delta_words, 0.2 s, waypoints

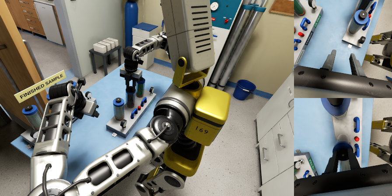R -51 534 692, 0 100 0, 93 0 -36, 27. L -199 493 443, 14 88 45, 96 0 -29, 39. Base. Camera 717, 5 66 75, 100 -8 0

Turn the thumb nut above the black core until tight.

R right 0 ccw 10 open 11 L right 0 B500500500
